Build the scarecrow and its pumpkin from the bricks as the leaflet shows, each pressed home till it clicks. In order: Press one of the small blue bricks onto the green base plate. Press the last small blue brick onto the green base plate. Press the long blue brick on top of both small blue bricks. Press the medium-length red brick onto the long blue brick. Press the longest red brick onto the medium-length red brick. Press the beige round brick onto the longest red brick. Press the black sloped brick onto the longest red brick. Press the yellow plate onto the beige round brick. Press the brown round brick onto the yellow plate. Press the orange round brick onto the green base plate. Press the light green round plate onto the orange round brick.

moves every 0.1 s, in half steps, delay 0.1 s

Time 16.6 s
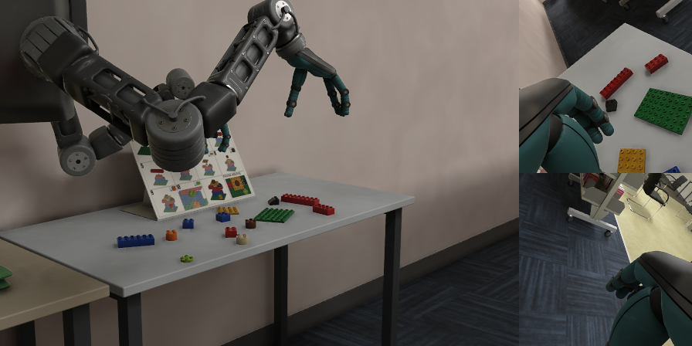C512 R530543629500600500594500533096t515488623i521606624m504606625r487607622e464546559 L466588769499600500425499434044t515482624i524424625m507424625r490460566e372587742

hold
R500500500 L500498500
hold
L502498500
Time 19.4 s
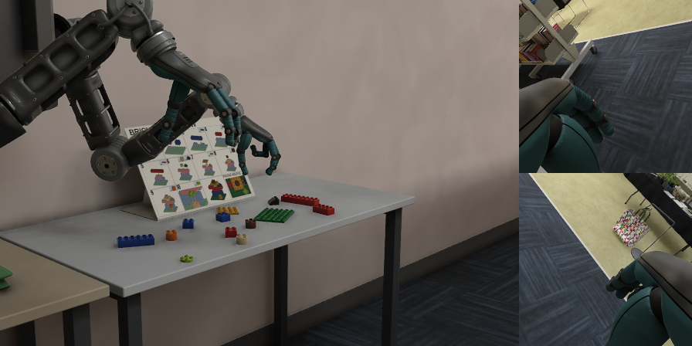C512 R477542532500600500597499476096t515488623i521606624m504606625r487607622e382545510 L499588683499600500401499486044t515482624i524424625m507424625r490460566e404585713

L487518542500494500500
L478528566500490500500
L473536582500484500500
L471542590500482500500
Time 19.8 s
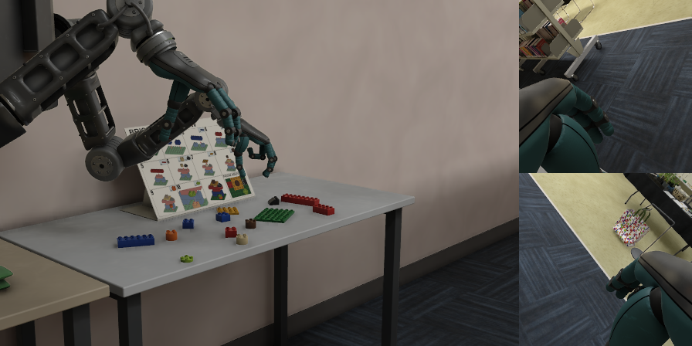C512 R476542532501600500597499476096t515488623i521606624m504606625r487607622e382545510 L496591692499600500402499481044t515482624i524424625m507424625r490460566e398586717

L470544595500480500500
L470544597500480500500
L470544597500480500500
L468544597502480500500
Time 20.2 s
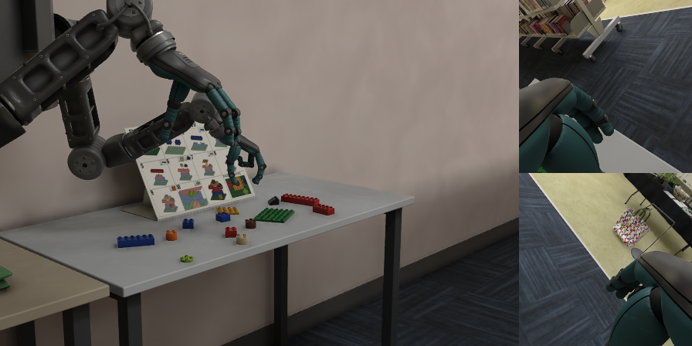C512 R476542532501600500597500476096t515488623i521606624m504606625r487607622e382545510 L490600712499600499406499467044t515482624i524424625m507424625r490460566e385586722

L468544597502482500500
L470544597500482500500
L471544599500480500500
L470544597500480500500
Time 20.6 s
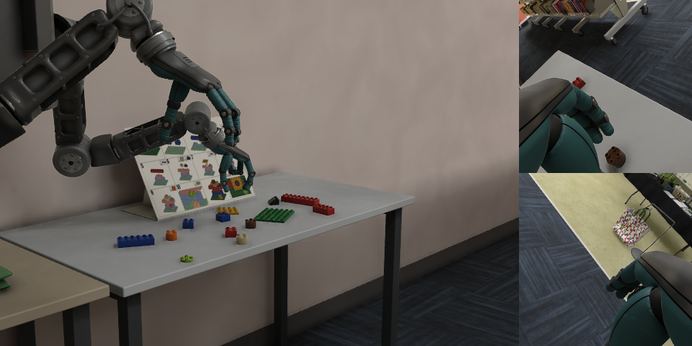C512 R476542532500600500597500476096t515488623i521606624m504606625r487607622e382545510 L483610734499600500411499454044t515482624i524424625m507424625r490460566e374584725

L471544592502482500500
L475542581502484500500
L480540566502486500500e485494505
L485538544500488500500e490496502
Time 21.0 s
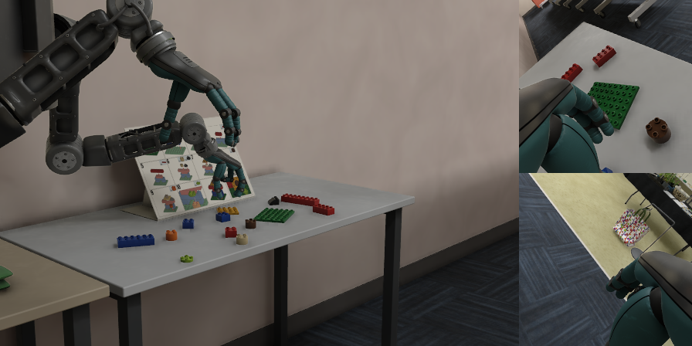C512 R476542532500600500597500476096t515488623i521606624m504606625r487607622e382545510 L477620754500600500418499442044t515482624i524424625m507424625r490460566e368583726

L492532526500492500500
L498518511
L500504502
hold
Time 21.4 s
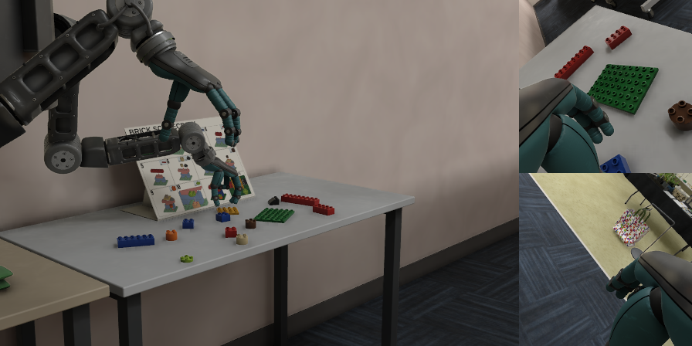C512 R476542532500600500597499476096t515488623i521606624m504606625r487607622e382545510 L475626761500600500422499437044t515482624i524424625m507424625r490460566e367582726

hold
L500516498
L502532498500498498500
L502538498
L500532498t500495500i500505500m500505500
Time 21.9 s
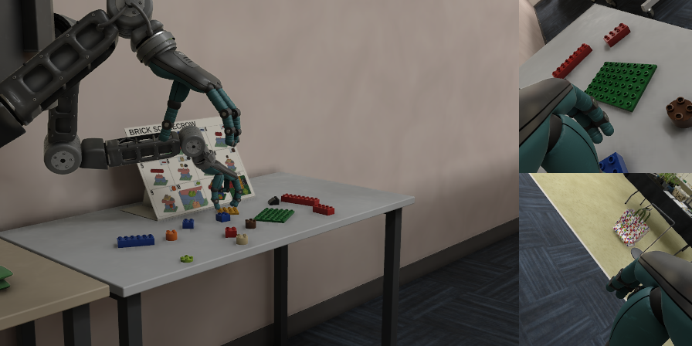C512 R476542532500600500597500476096t515488623i521606624m504606625r487607622e382545510 L475629761500600500422500437044t515482624i524424625m507424625r490460566e367583725

L500522500
L500514502t500495500m500505500
Lt500496500i500505500m500505500
Lt500496500m500505500
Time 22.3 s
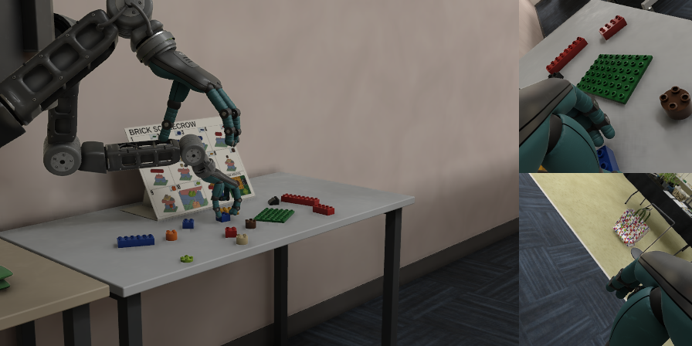C512 R476542532500600500597499476096t515488623i521606624m504606625r487607622e382545510 L475635761500600500422500437035t515478624i524428625m507429625r490460566e367583724

Lt500496500i500505500m500505500
Lt500496500i500505500m500505500
Lt500496500i500505500m500505500
Lt500496500i500505500m500505500
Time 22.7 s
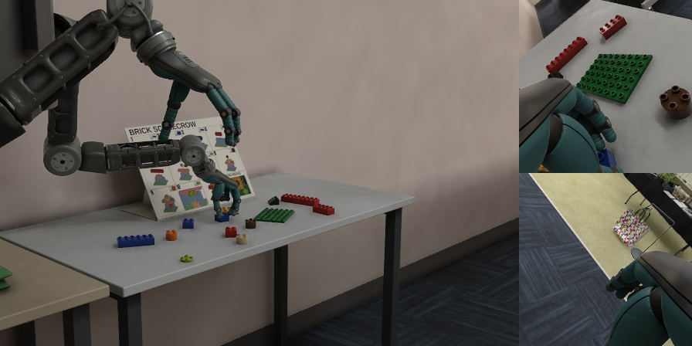C512 R476542532500600500597499476096t515488623i521606624m504606625r487607622e382545510 L475635761500600500422500437025t515474624i524434625m507435625r490460566e367583724

Lt500495500i500505500m500505500
L500492500t500495500i500505500m500505500
L504480499500498500500t499495500i500505500m500506500
L521472501502490500500t499495500i500505500m500506500
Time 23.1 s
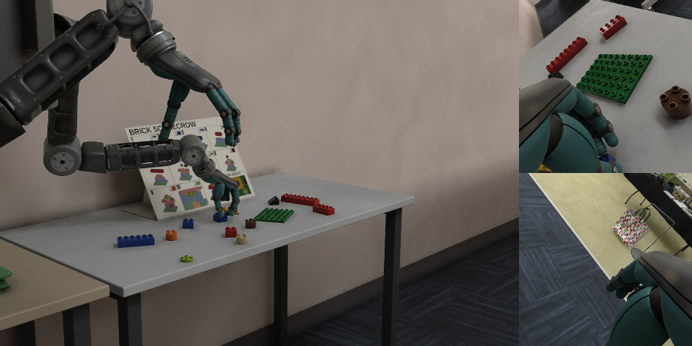C512 R476542532500600500597499476096t515488623i521606624m504606625r487607622e382545510 L475634760500600500422500437013t516468625i524440625m507441626r490460566e367583724

L546472504500480500500t500495500i500505500m500506500
L566478504500472500500t500495500i500505500m500505500
L577482505500468502500t500495500i500505500
L579488507500468502500t500495500i500504500
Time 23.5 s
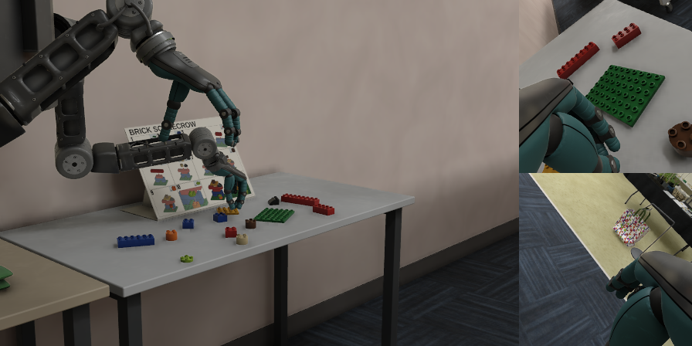C512 R476542532501600500597499476096t515488623i521606624m504606625r487607622e382545510 L484629761501600500432500427001t515463625i524446626m507448626r490460566e378586721

L579490507500468500500t500498499i500502499m499502499e602496488
L579494507502466500500t501490497i499505498m499505498r500500498e600488488
L579498507502466500500t502484494i498508497m499508496r500500497
L573502506500470500500t502482493i498509497m499508495
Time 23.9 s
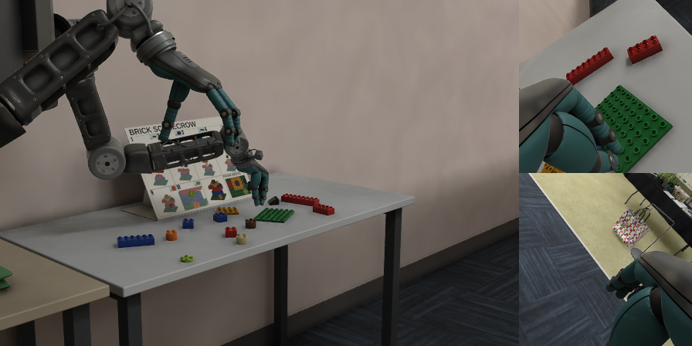C512 R476542532500600500597499476096t515488623i521606624m504606625r487607622e382545510 L501627762500600500452500412000t515459624i524450625m506450625r490460566e401585718

L561508505500476500500t501492497i499504499m500504498r500500497
L540514503500482500500t500498499i499501499m500501499r500500497
L518520500500488500500r500500497
L504518501r500499497
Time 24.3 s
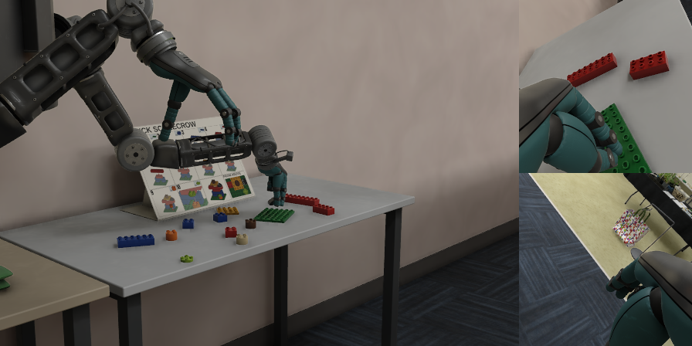C512 R477542532501600500597499476096t515488623i521606624m504606625r487607622e382545510 L514629763500600500470500405000t515458624i524450625m506451625r490460562e418580715

hold
Lr500499500
L500500500
hold
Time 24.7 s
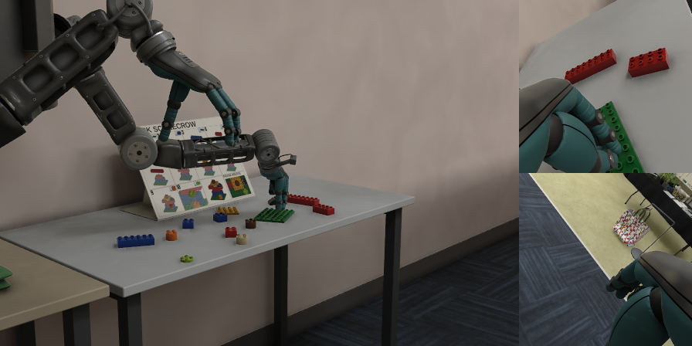C512 R476542532501600500597499476096t515488623i521606624m504606625r487607622e382545510 L515631764500600500472500404000t515458624i524449625m506450625r490459560e420579715

L489498498500504500500t500499500i500500501m500499500r500500501
L473494500502510500500t500509501i501490502m500489501r500501503
L455492500500518500500t500519501i501481501m500483501r500501505
L440492497500528500500t500523500i501477499m500481500r500501505
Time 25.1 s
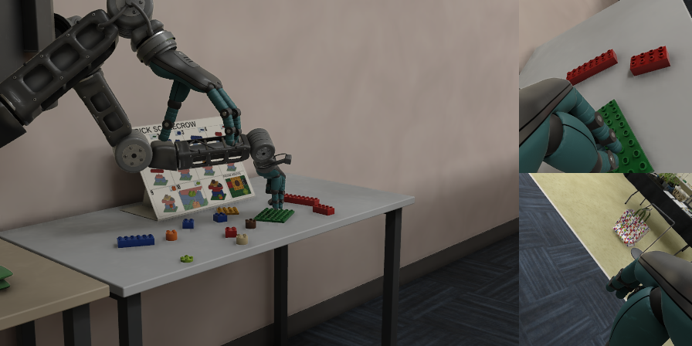C512 R477542532501600500597499476096t515488623i521606624m504606625r487607622e382545510 L511630763500600501467501406002t515462624i524445627m506445625r490459562e416581715

L432490497500532500500i499482498m500483500
L428490500500534500500
L430490499500534500500m500494500
L430490499500534500500e408500529
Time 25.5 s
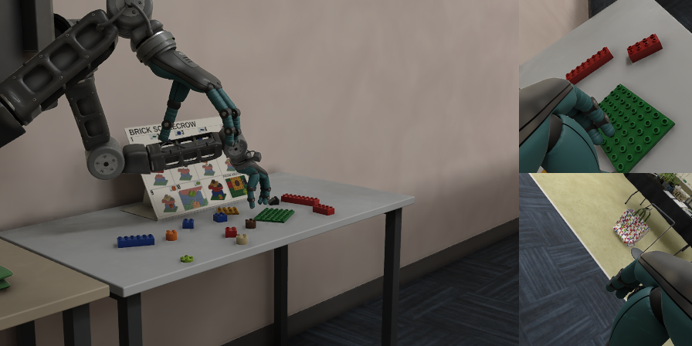C512 R476542531500600500597500476096t515488623i521606624m504606625r487607622e382545510 L496628763500600501445501416042t515482624i524424626m506425626r490460566e397586718

L430492499498534500500t500501500e409494533
L431492501498534500500e410488530
L432494499500532500500e413482525
L436498498500530500500
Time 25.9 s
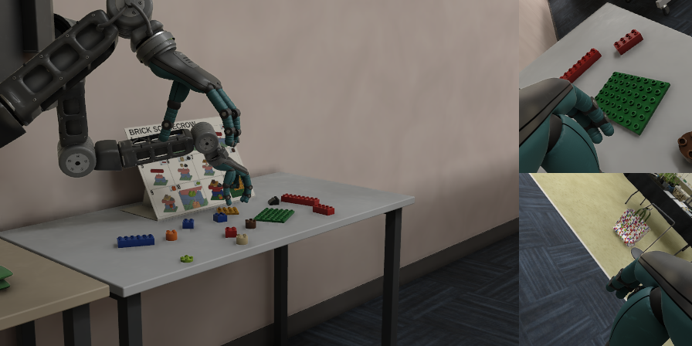C512 R476542532500600500597500476096t515488623i521606624m504606625r487607622e382545510 L481626763500600501426501433044t515483624i523424626m506424626r490460566e377585724

L447506500500526500500
L464514502500520500500
L482514500498512500500
L494506499498506500500
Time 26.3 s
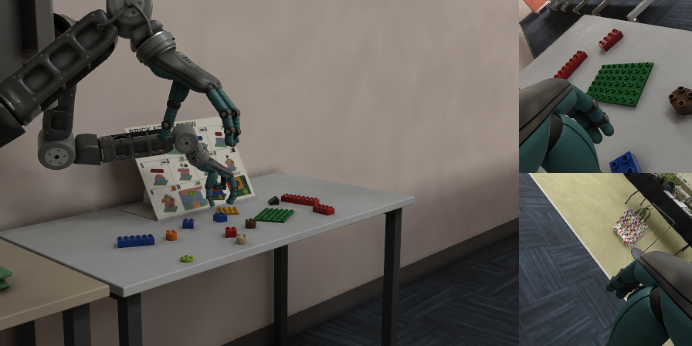C512 R476542532500600500597500476096t515488623i521606624m504606625r487607622e382545510 L471627763500600501415501448044t515483624i523424626m506424626r490460566e362580729

hold
hold
hold
L500516502500500502500
L501532504
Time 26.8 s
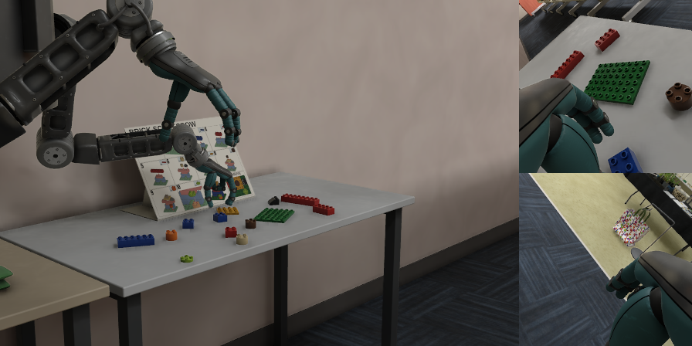C512 R476542532500600500597500476096t515488623i521606624m504606625r487607622e382545510 L470628763500600500414500449044t515483624i523424626m506424626r490460566e361580730

L501538504
L500536502t500495501i500506500m500505500
L500524500t500495501
L500512500t500495500i500507500m500505500
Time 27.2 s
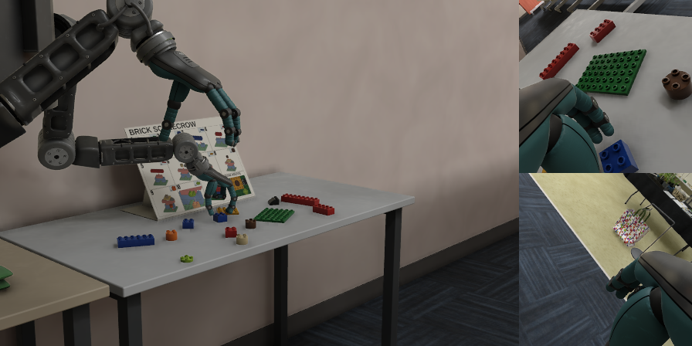C512 R476542532500600500597499476096t515488623i521606624m504606625r487607622e382545510 L470635764499600500414499449042t515482624i523425626m506425626r490460566e362580729

L500506500t500494500i500507500m500506500
Lt500494500i500507500m500505500
Lt500495500i500507500m500506500
Lt500497499i500503499m500501499
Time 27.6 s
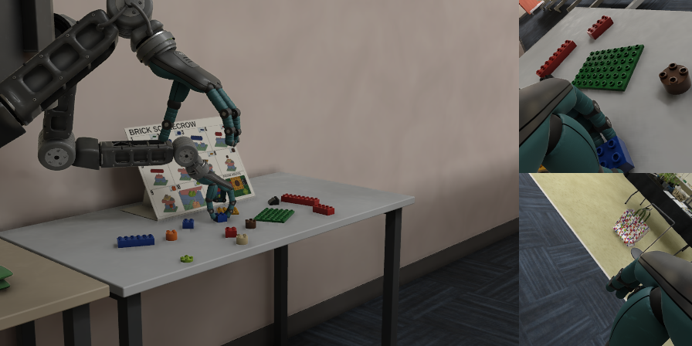C512 R476542532501600500597499476096t515488623i521606624m504606625r487607622e382545510 L470637764499600500414500449029t515476625i524433626m506432626r490460566e362581728

Lt501489497i499506498m500504498r500500499
Lt502479494i499510497m500508497r500500497
L500498500t503474492i498513496m499511496
L504484501500498500500t502476493r500500497
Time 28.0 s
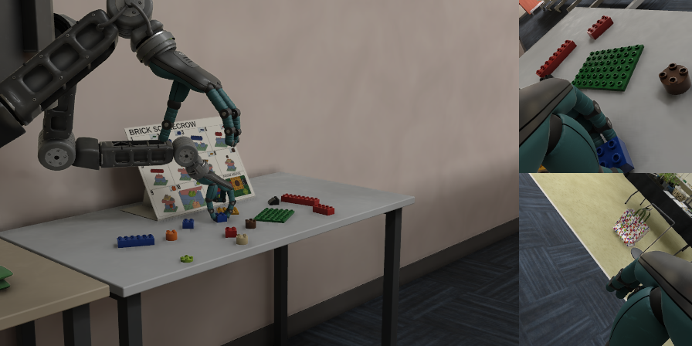C512 R476542532500600500597500476096t515488623i521606624m504606625r487607622e382545510 L470637764499600500414500449027t515475625i524434626m507433625r490460565e362581728

L513472503500492500500t502476493i498514496m499511496r500500497
L532470505500480500500
L549476508500470502500r500500497
L559482509500464502500
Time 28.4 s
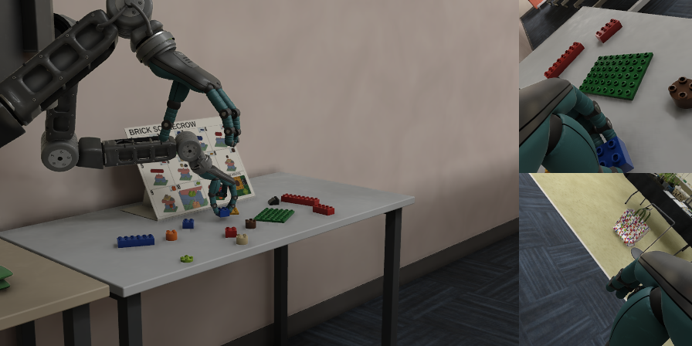C512 R476542532500600500597500476096t515488623i521606624m504606625r487607622e382545510 L474632765499600500418500443026t515475624i524434626m506433625r490460561e366582727

L562486511502464500500r500499497
L562490511502464500500
L562494511500464500500
L561496509500464500500t503475492r500499498
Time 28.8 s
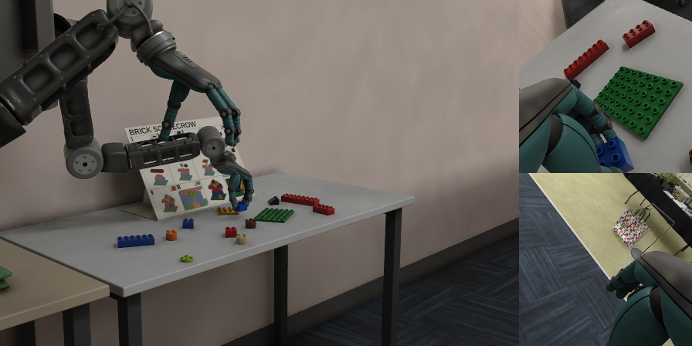C512 R476542532500600500597499476096t515488623i521606624m504606625r487607622e382545510 L487629767499600500436500423026t515475624i524434626m506433625r490459558e384586722

L562498511500464500500
L558504512500464500500
L554510511502468500500
L534516507502478500500
